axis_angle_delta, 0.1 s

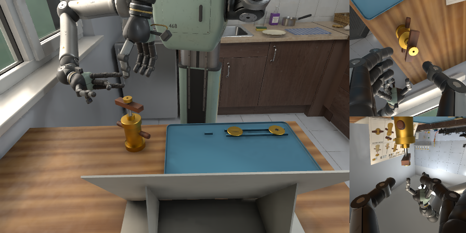R 482 -206 165, 34 94 0, -94 34 -1, 44, tips 0 -31 145, 23 102 129, 0 30 146, -23 102 129. L 509 -37 267, 19 -15 -97, 96 -15 22, 53, tips 0 36 145, 23 -34 147, 0 -34 147, -23 -33 146. Base. Camera 1038 292 505, -78 -31 -55, -35 94 -3

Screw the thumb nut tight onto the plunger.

right position: 0.0 0.0 0.0; gripper: 4.4; thumb: 0.0 0.1 0.0; index: 0.0 0.0 0.0; middle: 0.0 0.1 0.0; ring: 0.0 0.0 0.0
left position: -2.0 1.2 1.4; rotation: -0.49 -0.26 0.83 15.0; gripper: 5.3; thumb: 0.0 0.0 0.0; index: 0.0 0.0 0.0; middle: 0.0 0.0 0.0; ring: 0.0 0.0 0.0
base: 0.0 0.0 0.0
